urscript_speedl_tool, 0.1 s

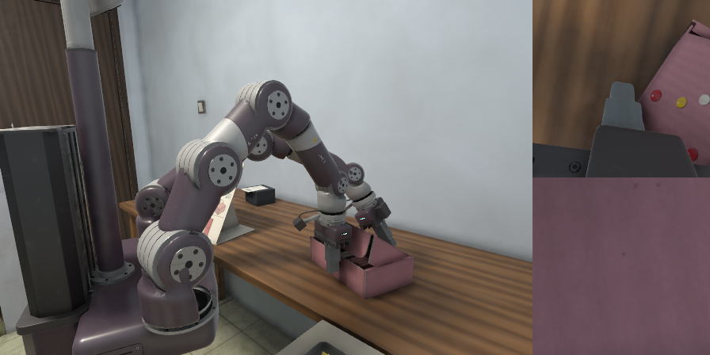R 160 396 746, 3 100 1, 41 0 -91, 0. L 336 371 826, 48 86 -15, -65 24 -72, 0. Base. Camera 446, -1 20 98, 100 3 0

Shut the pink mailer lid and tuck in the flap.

speedl(in_tool([0.000, 0.000, 0.000, 0.00, 0.00, 0.00]), a=5) # right
rq_move(255) # right
speedl(in_tool([0.000, 0.000, 0.000, 0.00, 0.00, 0.00]), a=5) # left
rq_move(255) # left
set_base([0.000, 0.000, 0.00])
